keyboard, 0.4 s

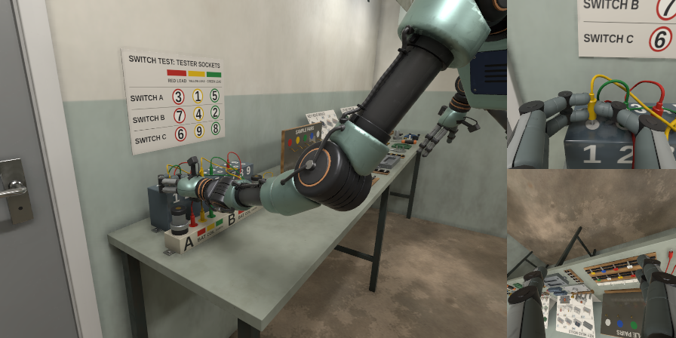R 639 196 998, -3 89 45, -87 19 -45, 126, tips 0 -75 146, 12 74 147, -12 74 147. L -252 264 816, -81 1 59, 59 3 81, 4, tips 0 11 129, 12 -10 130, -12 -9 130. Base. Camera 420, 0 28 96, 100 -1 0

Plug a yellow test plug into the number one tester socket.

L> f6 x4
